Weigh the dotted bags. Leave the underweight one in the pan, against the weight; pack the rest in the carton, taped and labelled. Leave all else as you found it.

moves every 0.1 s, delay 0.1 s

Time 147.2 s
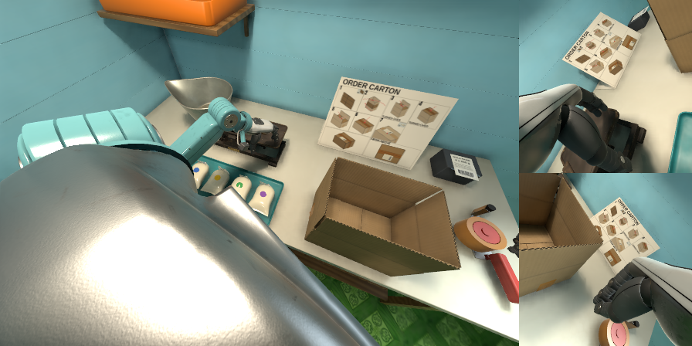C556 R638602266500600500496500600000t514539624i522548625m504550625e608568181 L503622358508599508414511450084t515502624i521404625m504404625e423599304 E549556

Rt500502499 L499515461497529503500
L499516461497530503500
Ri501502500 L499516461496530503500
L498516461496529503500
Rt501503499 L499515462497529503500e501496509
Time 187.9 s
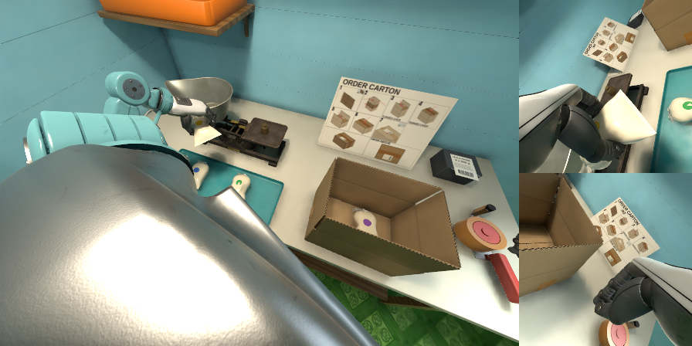C556 R638602266500600500496500600000t513539623i522548625m504550625e608568181 L452598360504599516418512444037t515481624i521430625m504428625e410595286 E549556

L494466547500465495500
L492480556500469495500t501487498i500508499
L491490560500473496500m500505499
L491496562500476497500t501488498i500507499
L491499562501477497500
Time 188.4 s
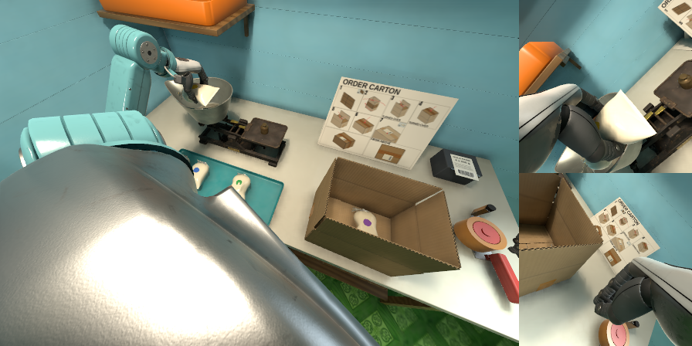C556 R638602266500600500496500600000t513539623i521548625m504550625e608568181 L448585388502599516465516408038t515481624i521429626m504428625e412588308 E549556

Ri501503500 L491504560501479498500t500489499
L493520547501483499500i500507499
L495538532501488499500t500489499i500506499
L498550516501494499500
L500554505t501489498m500504499
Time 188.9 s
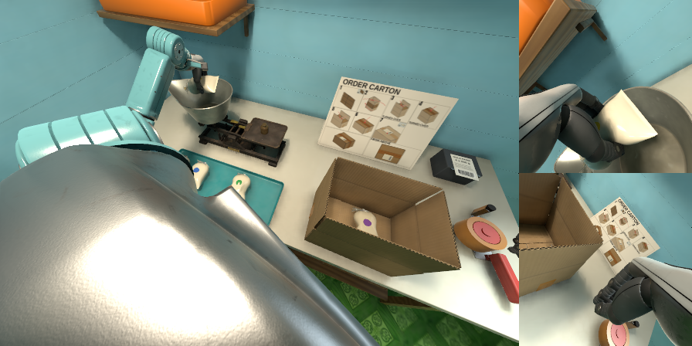C556 R638602266500600500496500600000t513539623i522548625m504550625e608568181 L444595413501599517496517402040t515483625i521429626m504428625e417583321 E549556

L500550499
L500543498t501490499i500506499
L501536499t501489499
L501530499t501488499
L500517500t501492499i500502499m500500499
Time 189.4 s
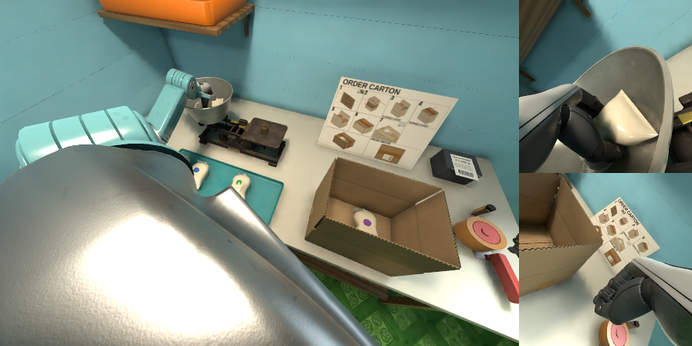C556 R638602266500600500496500600000t513539623i522548625m504550625e608568181 L444619414501598518496518402041t515484625i521429626m504428626e421592315 E549556

Lt501501500i500493500m500493500
Lt500508500i500487500m500488500
L500500500t500507500i500489500m500490500
Lt500506499i500492499m500492499
L500501499t500505499m500497499
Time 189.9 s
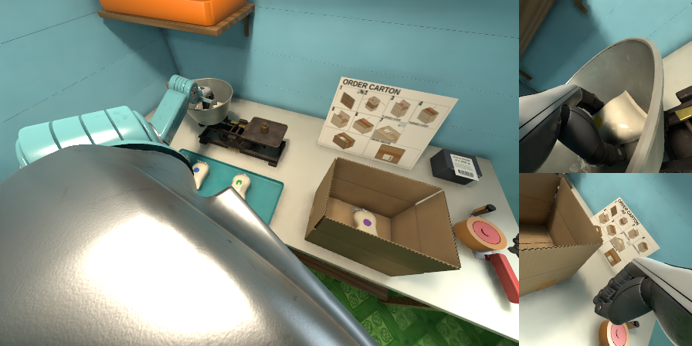C556 R638602266500600500496500600000t513539623i522548625m504550625e607568181 L444621414501598518496518402060t515490625i521415626m504416626e421593314 E549556

Lt500502500i500499500
L500498500t500501500i500499500m500499500
L500489500
L500478500
L500474500
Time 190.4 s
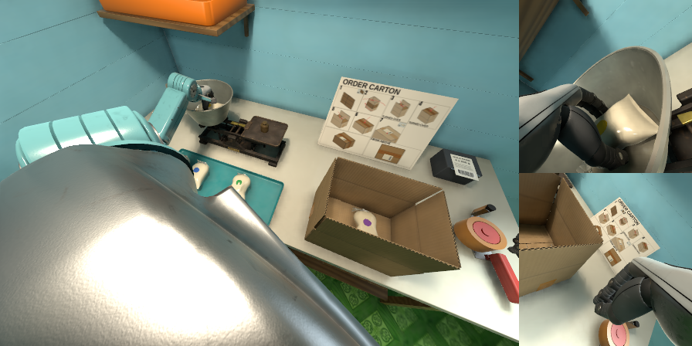C556 R638602266500600500496500600000t513539623i522548625m504550625e608568181 L444618414501598518496518402066t515493624i522412625m504413625e421592314 E549556

Ri500502500 L500476500
L500485500
hold
hold
L500500500
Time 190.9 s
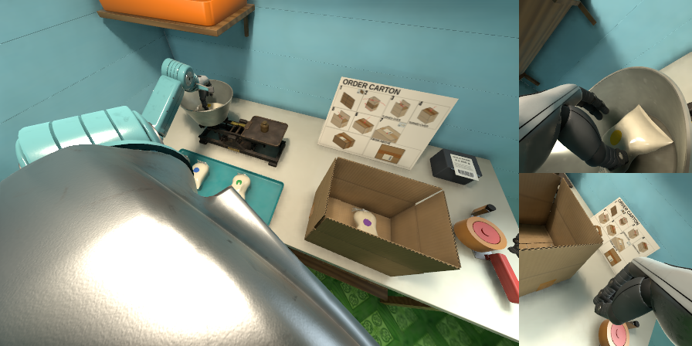C556 R638602266500600500496500600000t513539623i521548625m504550625e608568181 L444610414501598518496518402066t515493624i522412625m504413625e420590316 E549556

hold
hold
Ri501503500
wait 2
L500513500
L500527500
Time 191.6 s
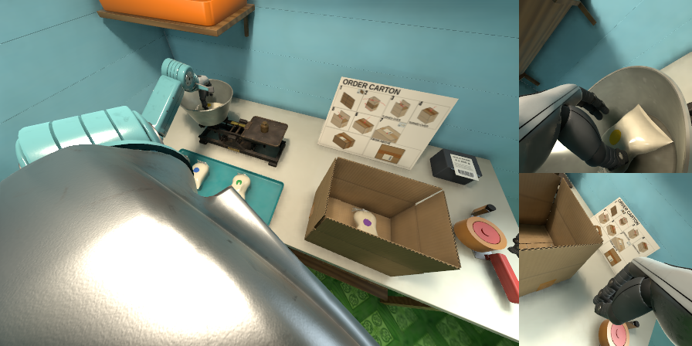C556 R638602266500600500496500600000t513539623i522548625m504550625e608568181 L444610414501598518496518402066t515493624i522412625m504413625e420590316 E549556

L500533500
L500529500
L500518500
L500506500500500500500
hold
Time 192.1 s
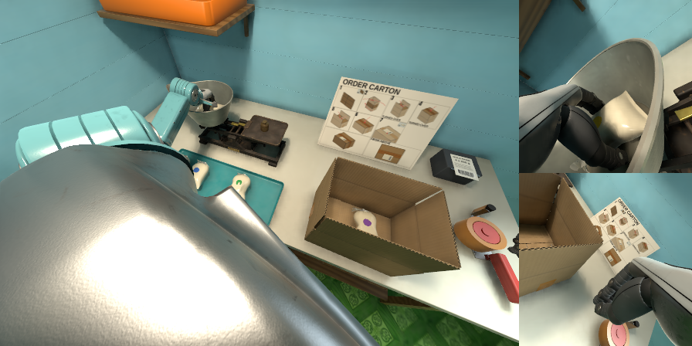C556 R638602266500600500496500600000t513539623i522548625m504550625e608568181 L444623414501598518496518402067t515494624i522412625m504412625e422593313 E549556

Lt500496500i500504500m500503500
Lt500491500i500509500m500508500
Lt500487500i500513500m500512500
Lt500488500i500512500m500512500
Lt500500501i500501500m500501500
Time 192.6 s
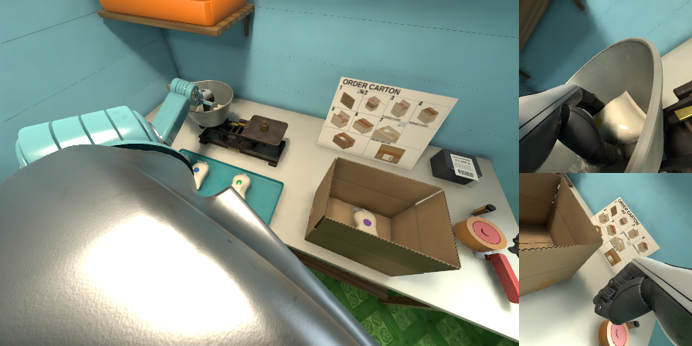C556 R638602266500600500496500600000t513539623i522548625m504550625e608568181 L444624414501598518496518402050t515485624i522421625m504421625e422594313 E549556

Lt500493499i499504499m500501499
Lt501486498i499508499m500504499
Ri500502500 Lt501482497i499511499m500507499
Lt501484497i500510499
Lt501485497i500509499m500506499
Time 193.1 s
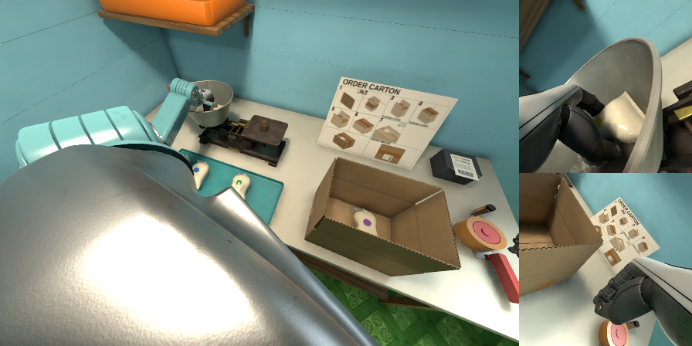C556 R638602266500600500496500600000t513539623i522548625m504550625e608568181 L444624414501598517496517402041t515480624i521426625m504423625e422594313 E549556

Li500509499m500507499
Lt501486498
Li500509499
L500496500t501486497i500509498m500507499
L500478500t501485497i500510498e493492505
L500457500
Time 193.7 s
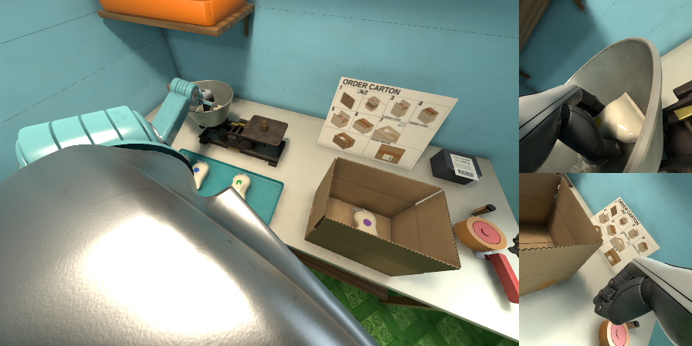C556 R638602266500600500496500600000t513539623i522548625m504550625e608568181 L444623414501598517496517402037t515478624i521428625m504424625e422593313 E549556

L500446500m500507498
Ri500503500 L500445500
L501445500
L504448497500502500500t501486497
L517457486500509500500m500506499
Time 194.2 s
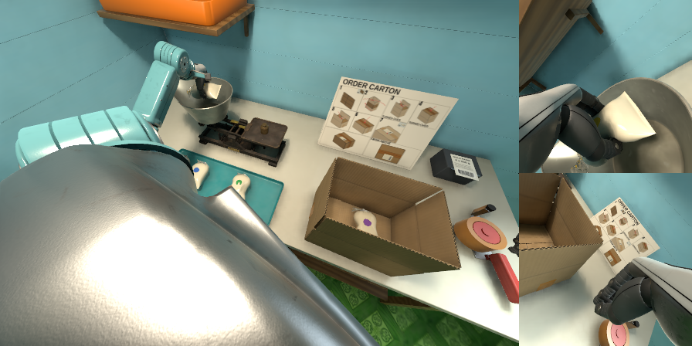C556 R638602266500600500496500600000t513539623i521548625m504550625e608568181 L444600414501598518496518402036t515478624i521429625m504426625e418585320 E549556

L532469474500516500500
L543484465501521500500
Ri501503500 L548495460501523499500t501487498i500508499
L550501458500524499500
L550501458500524500500e500505495
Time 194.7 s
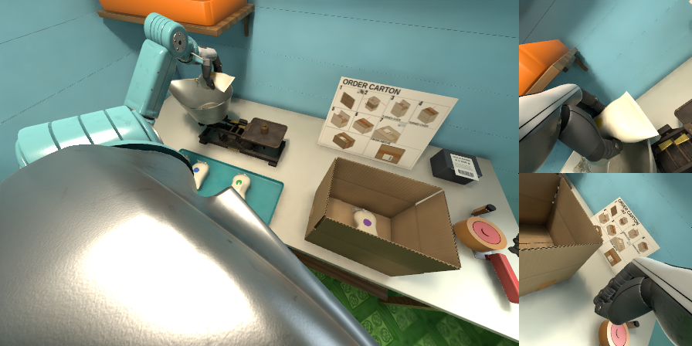C556 R638602266500600500496500600000t513539623i521548625m504550625e608568181 L459583402505598518471519406036t515478624i521429625m504425626e417583321 E549556

L550502458499522500500i499507498e501501500
L550502457497519501500t501488498
L550503456496515503500t501489498i500506499
L549503455494511504500
L548503453493508505500
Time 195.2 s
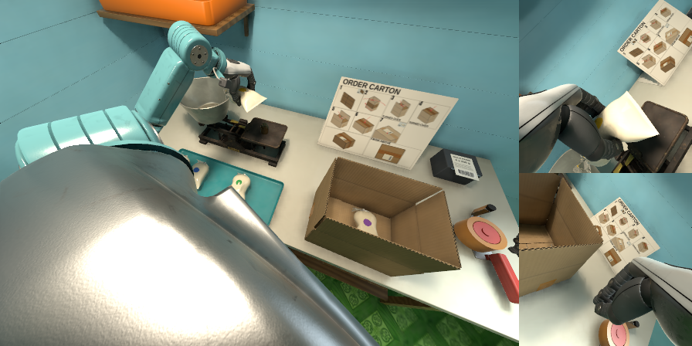C556 R638602266500600500496500600000t513539623i522548625m504550625e608568181 L489584376509599513435515425037t515479624i521429625m504425626e419583323 E549556

L547503453492506506500e525483530
L546504453492504507500e539489531
L547504453492504507500t501489498i499506499m500506499
L548503453492505507500e559495525
L548503453492505507500e560488522
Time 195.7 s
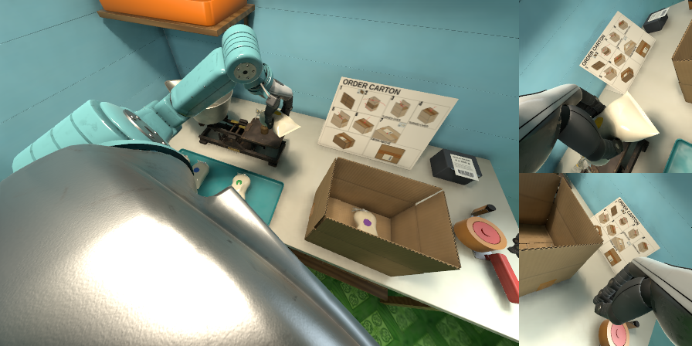C556 R638602266500600500496500600000t513539623i522548625m504550625e608568181 L513587350497600499427497432037t515479624i521429626m504425626e436577338 E549556

L547503454492505507500t500490498e560484517
L547503455493505507500m500506498e561481512
L548503457493508507500e560477507
L550504460494511507500e557473503
L553504464495515507500t500489498e556469498
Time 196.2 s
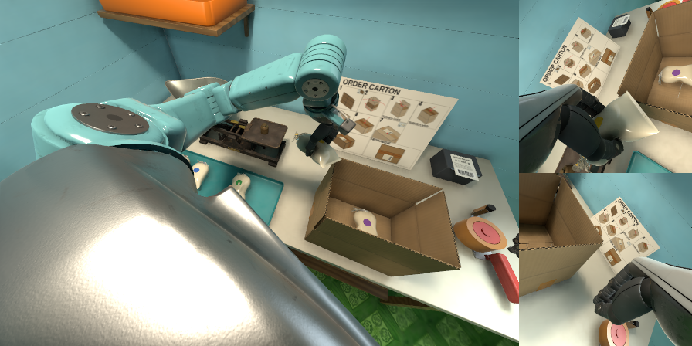C556 R638602266500600500496500600000t513539623i522548625m504550625e607568181 L538589325481597488422477441038t515480624i521428626m504425626e469568346 E549556

L554503467495517507500t500488498e556476489
L555503468495519507500i500507498e557486478
L555506469496520506500e555493471
L548517472497522505500t501488498e545499470
Ri500502500 L538530477497525504500m500507498
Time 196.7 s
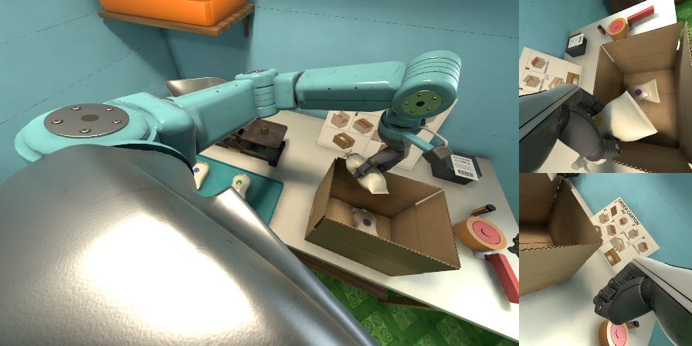C556 R639602266500600500496500600000t513539623i522548625m504550625e607568181 L566592307462592489413461470037t515479624i521429625m504425626e501557337 E549556

L520543487498524501500t501487498i500507499
L503553495498522498500
L495557500499521497500
L493556502499520497500
L495555501499516498500t501489498i500506499
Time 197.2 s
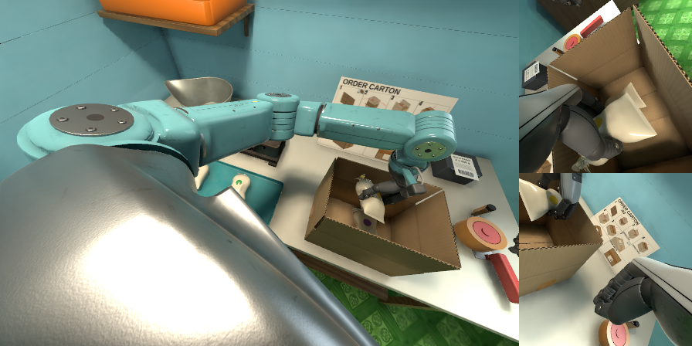C556 R638602266500600500496500600000t513539623i521548625m504550625e608568181 L575615301457590505410457510036t515478624i521429625m504425626e507566329 E549556

L496554501500510498500m500506499
Ri501503500 L498552500500505499500t500490498e496519490
L499549500i500506499e499516487
L500541500t500491498i500505499e500514487
L500532500m500506498
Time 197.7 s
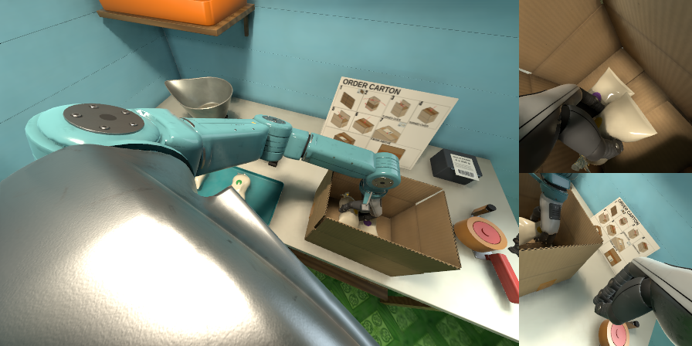C556 R638602266500600500496500600000t513539623i522548625m504550625e608568181 L573644302460591511413459525037t515479624i521429625m504424626e504577323 E549556

L500518499t500495499i500501499m500503498
L500508499t500503500i500494500m500495499
Lt500507500i500490500m500491500
L500503499t500506500i500491500m500492500
Lt500505500i500493500m500495500
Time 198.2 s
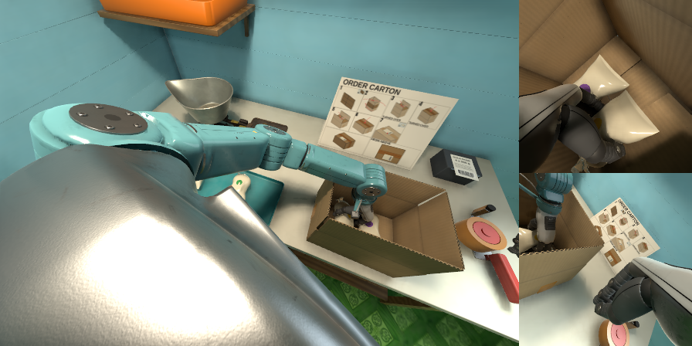C556 R639602266500600500496500600000t513539623i522548625m504550625e608568181 L574653302462592511412460525049t515486625i521423625m504421626e504581321 E549556

Li500497500m500496499
Li499500500
L501496499t500499500i500501500
L501481499
L500465500
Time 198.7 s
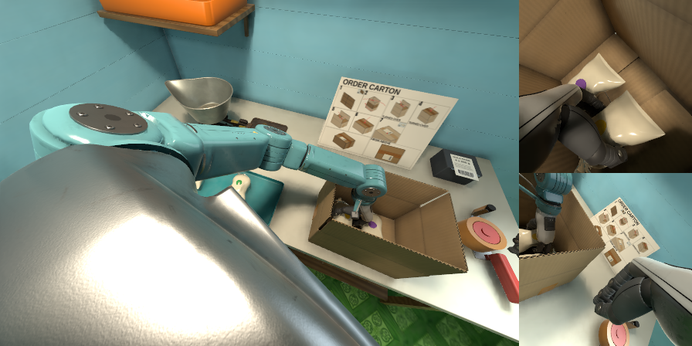C556 R638602266500600500496500600000t513539623i522548625m504550625e608568181 L573653302461592511412460525059t515491625i521417625m504417625e504581321 E549556

L500450501
L500442500500499499500m500499500
L502438499499498497500t500504501i500496501m500495501e499475518
Ri500502500 L504437498498498495500t500512501i500488501m500489501
L506437497498497492500t500516500i500485500m500486500
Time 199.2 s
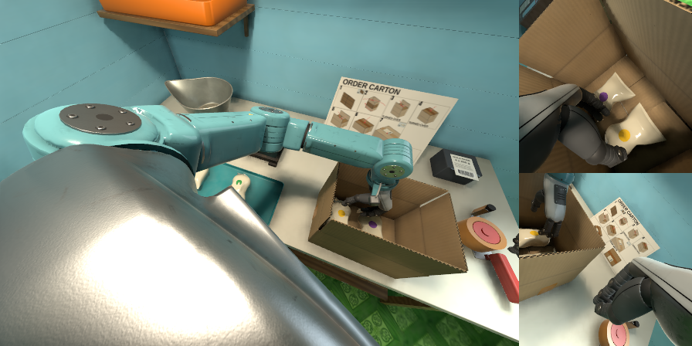C556 R638602266500600500496500600000t513539623i522548625m504550625e608568181 L574626302464593510411462524060t515490625i521416626m504414625e503571329 E549556

L503439499497497491500i500488499
L493442505497497489500
L479451513497498489500t500502499
L460473523497499490500
L446493530497501491500e430503528
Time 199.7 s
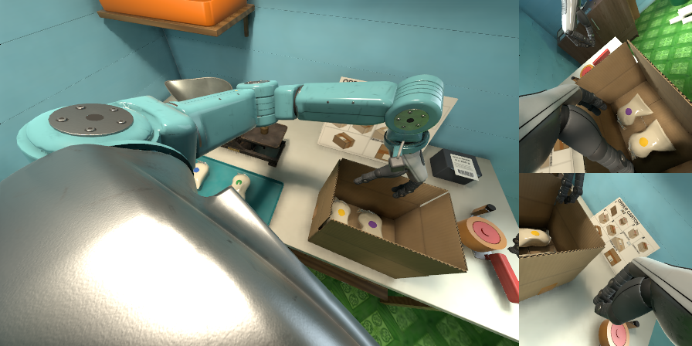C556 R638602266500600500496500600000t513539623i522548625m504550625e607568181 L572595303482598505404481521091t515506625i521400626m504400625e496562339 E549556

L440502533498502492500
Ri500503500 L445503530498501493500
L467503518
hold
L500502500500501501500
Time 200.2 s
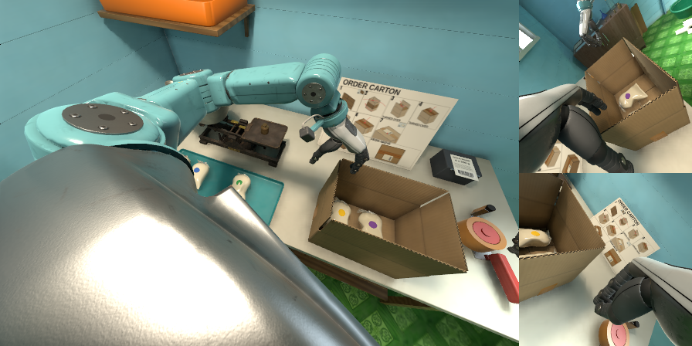C556 R639602266500600500496500600000t513539623i521548625m504550625e608568181 L547593318496600501403496523092t515507624i521400625m504400625e461562349 E549556

hold
hold
Ri501503500
hold
hold
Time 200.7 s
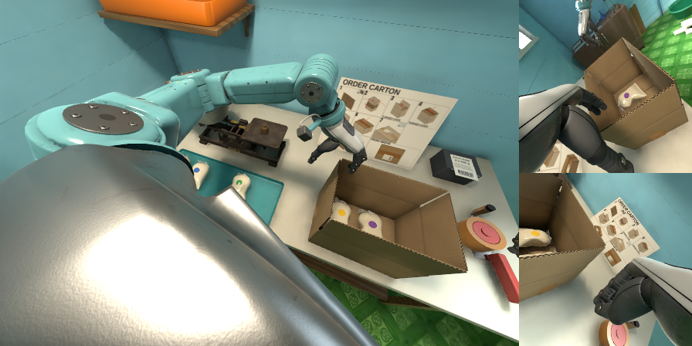C556 R639602266500600500496500600000t513539623i521548625m504550625e608568181 L546594318495600501403495523091t515506624i521400625m504400625e460562349 E549556

L500500501
L501500502500501499500e500504499
L501500503500503498500e499509497
L501500503499504498500e498512496
L500500505499505498500e498513495
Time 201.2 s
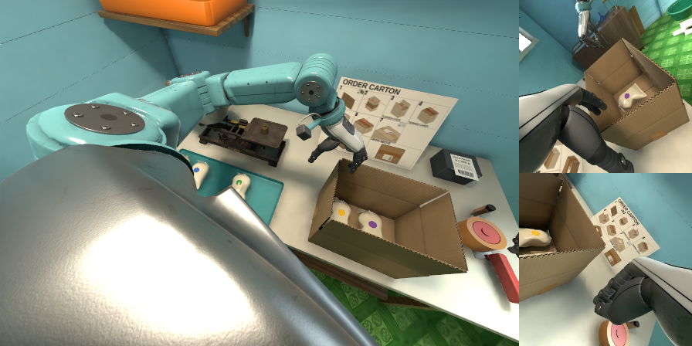C556 R638602266500600500496500600000t513539623i522548625m504550625e608568181 L547594318496600501403496525091t515506624i521400625m504400625e460564348 E549556

L500502507500505497500e497517493
L499503510500505496500e495521491
L496504513499506496500e493523489
L493506515499506496500e492524487
L490509518499505495500e489525484
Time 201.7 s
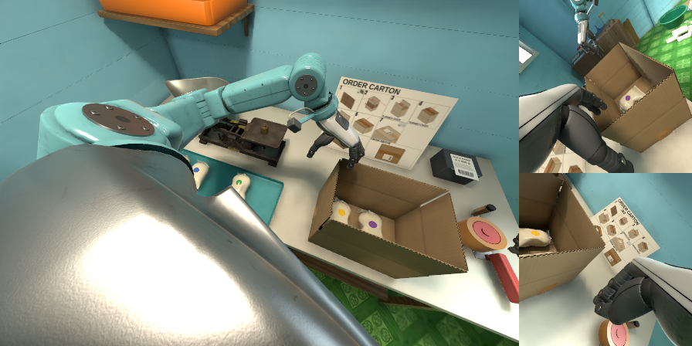C556 R638602266500600500496500600000t513539623i522548625m504550625e607568181 L546594323503600500406503535091t515506624i521400625m504400625e457574344 E549556

L487513521499505495500e487526482
L481517524500504495500e485526479
L475520527500503495500e481525477
L469524528500502496500e479523475
L462528528501501496500e477522473
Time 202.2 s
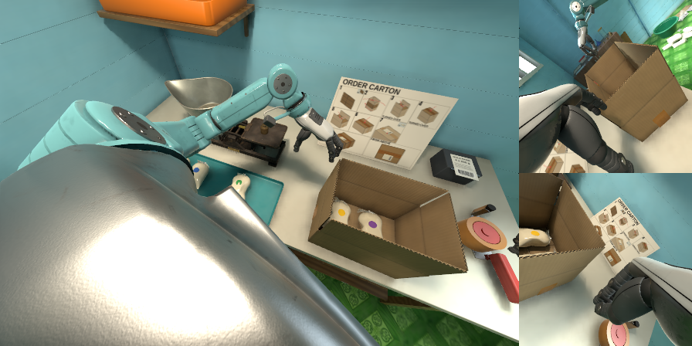C556 R638602266500600500496500600000t513539623i522548625m504550625e607568181 L538602335513599497410513543091t515506624i521400625m504400625e449588333 E549556

L454531527501500497500e474520471
L447533526502500498500e472516469
L441533523503499498500e471512468
L435533519503498499500e469509467
Ri500502500 L430532515504497501500e469505468
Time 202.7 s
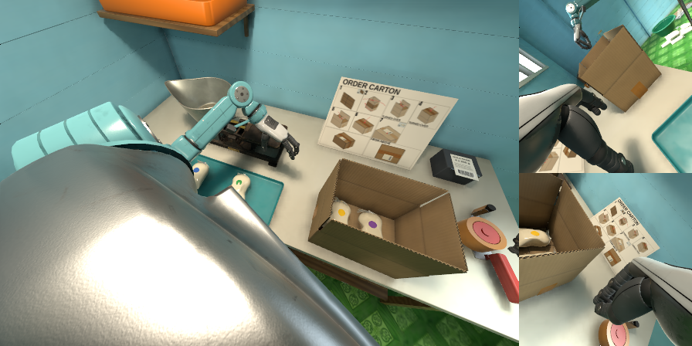C556 R639602266500600500496500600000t513539623i522548625m504550625e608568181 L512619350520598499412518543092t515506624i521400625m504400625e434598317 E549556

L427528511505497502500e470501468
L425524506505498503500e471497469
L426519502505498503500e472494471
L429514498505498504500e474493473
L433510496505498505500e477491475
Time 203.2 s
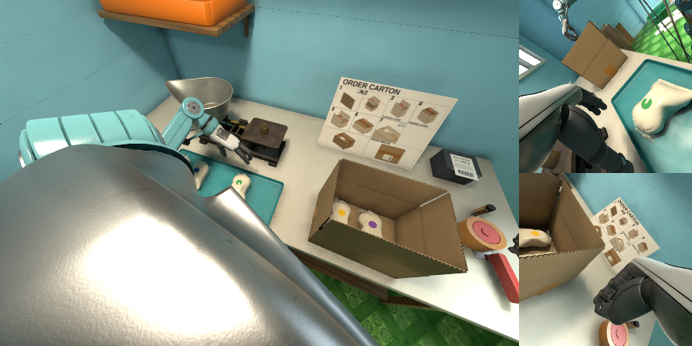C556 R639602266500600500496500600000t513539623i521548625m504550625e608568181 L472633355518598508409514540092t515506624i521400625m504400625e418598299 E549556

L439506495505498505500e480490478
Ri501503500 L446503493505499504500
L455500493504500504500
L464499494503500504500
L474498496503499503500
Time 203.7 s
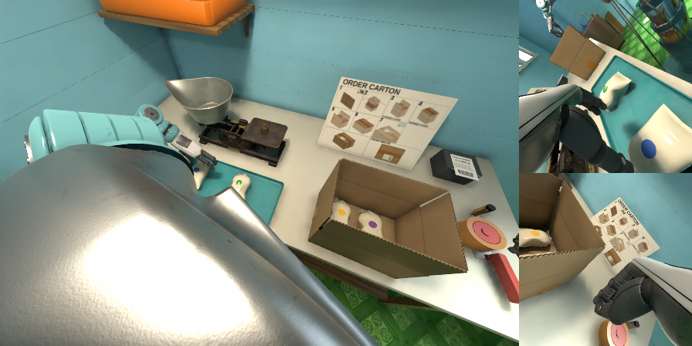C556 R638602266500600500496500600000t513539623i522548625m504550625e608568181 L440636352512598518408504539092t515506624i521400625m504400625e408593288 E549556

L483498497
L492499498
L498500500500500501500
hold
hold
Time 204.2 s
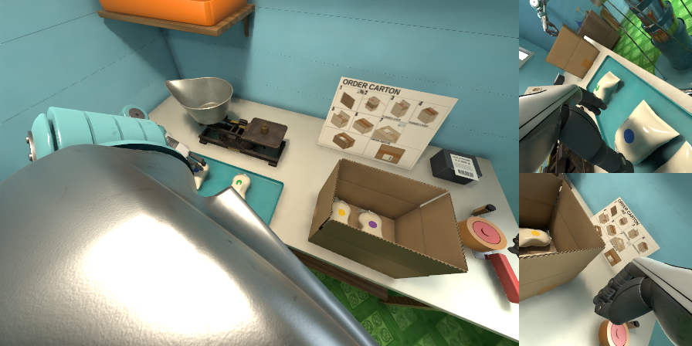C556 R638602266500600500496500600000t513539623i522548625m504550625e608568181 L431635351509598520407500538092t515506624i521400625m504400625e405591284 E549556

hold
L502518499
L503534499t500496500i500503500m500503500
L502537499t500496501i500502500m500502500
L501533499t500491502i500505501m500504501
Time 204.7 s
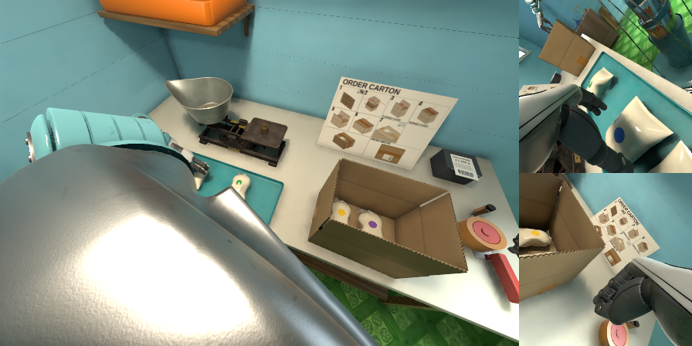C556 R638602266500600500496500600000t513539623i522548625m504550625e608568181 L432643351508598520407500538090t515506624i521401626m504401625e407592284 E549556

L501529499t500498500i500501500m500501500
L500524500t500495500i500503500m500502500
L498514501t500503499i500499499m500502500
L497504502t500501500i500499500m500501500
Ri500502500 Lt500495500i500504500m500503500
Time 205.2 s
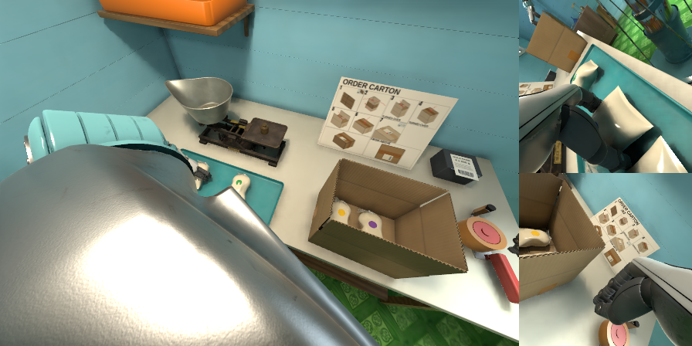C556 R638602266500600500496500600000t513539623i522548625m504550625e608568181 L432657351508598520407500538080t515500625i521405625m504405625e410595286 E549556

Lt500499500i500502500m500502500
Lt500499500
Lt500494500i500505500m500504500
Lt500497500i500505500m500505500
Lt500492499i500510500m500510500
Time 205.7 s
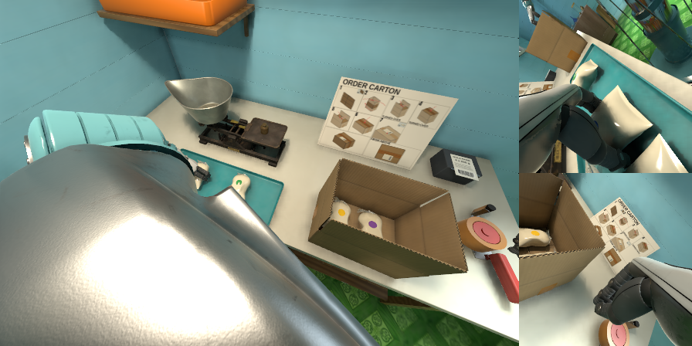C556 R638602266500600500496500600000t513539623i522548625m504550625e608568181 L431656351508598520407500538072t515495625i521409625m504408625e410595286 E549556

Lt500491499i500512500m500512500
Lt500490500i500512500m500512500
Ri500503500 Lt500501500i500512500m500512500
Li500512500m500511500
Lt500493500i500502500m500501499
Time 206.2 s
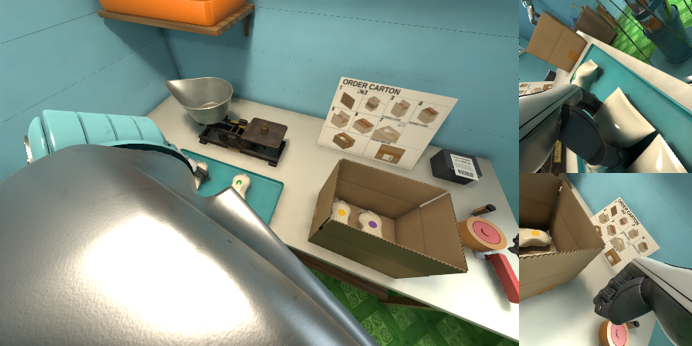C556 R638602266500600500496500600000t513539623i521548625m504550625e608568181 L431657351508598520407500538059t516495624i521421626m504421626e410595286 E549556

Lt500482499i500504499m500501498
Lt501476498i499507498m500503498
hold
Ri501503500 Lt501482498i500510499m500507499
Lm500508499
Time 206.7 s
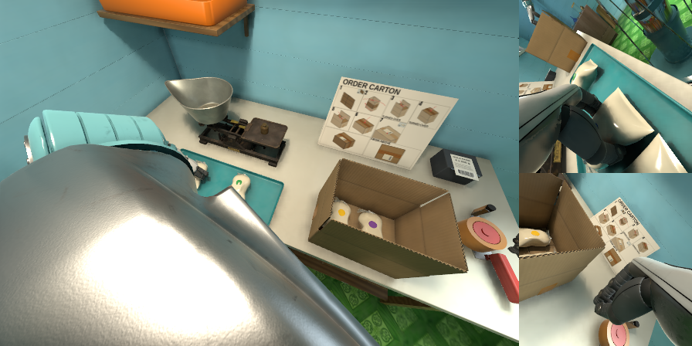C556 R638602266500600500496500600000t513539623i521548625m504550625e608568181 L431657351508598520407500538048t516485624i521423625m504421625e410595286 E549556

Lt500485498i500510499
Lt500485498m500508499
Lt500485498i500509499
Lt500484498i500509499m500507499
Li500510499m500507499
L500490500t501484497
L500470500t501484497i500510498m500507498
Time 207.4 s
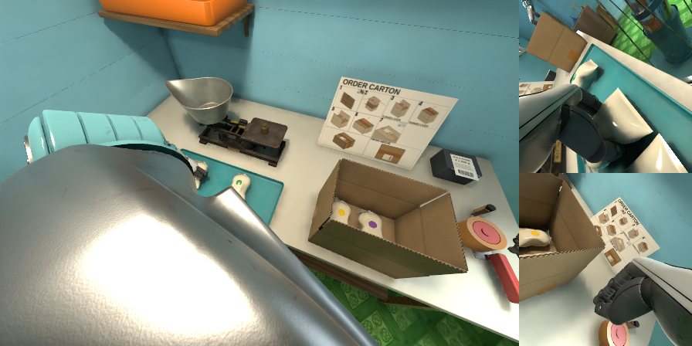C556 R638602266500600500496500600000t513539623i522548625m504550625e608568181 L431657351508598520407500538041t516482624i521427625m504426625e410595286 E549556

L500454501500498500500i499510498m500507498
L500446502499492498500m500507498
L501445506499483497500e496497493
L502446510499473495500
L503447513498466494500
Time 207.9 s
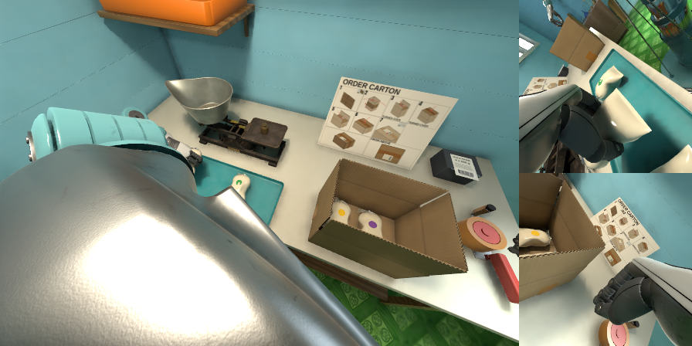C556 R638602266500600500496500600000t513539623i522548625m504550625e608568181 L431633352507598521403502525038t516481624i520428625m504428625e406592283 E549556

L504446514497463493500m500506499
L504446515498462493500
L503446515498461493500t500486498
L504447517498461493500e501500511
L506450523498461493500t500487498i500508499e500498522
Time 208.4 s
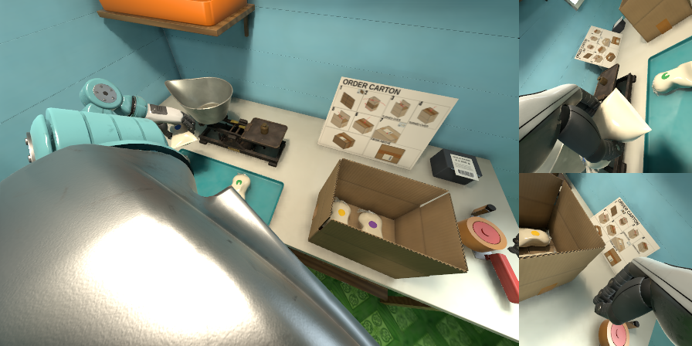C556 R638602266500600500496500600000t513539623i522548625m504550625e608568181 L433604360504598521410513458037t516481624i520429625m504429625e407593281 E549556

L508459534498463494500e499493534
L510473548498467494500t500488498i500507499
L512484557498471494500t500489499
L513492561499475495500t500490499i500506499m500504499
Ri500502500 L513497562499477497500
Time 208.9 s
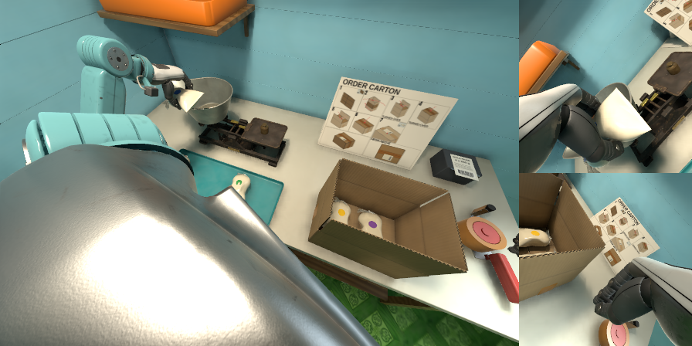C556 R639602266500600500496500600000t513539623i522548625m504550625e608568181 L438585381502598518456517412038t515481624i520429625m504429625e407588300 E549556

L513501562499478497500
L512510555500480497500t501489498
L508528541500485498500i500505499
L505543526500491499500
L502552511t501488499i500506499
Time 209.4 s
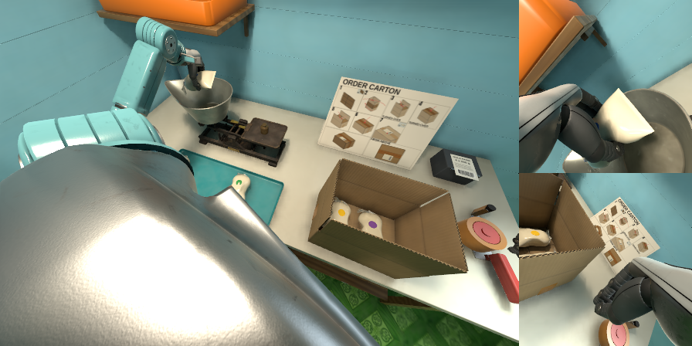C556 R638602266500600500496500600000t513539623i521548625m504550625e607568181 L444590411501599517492517402039t515483624i520428625m504429626e413579321 E549556

Ri501503500 L501553502501499500500t501487498i500508499m500505499
L500548499t501486498
L500540499
L500534499t500488498
L500525499t500489499i500505499m500503499
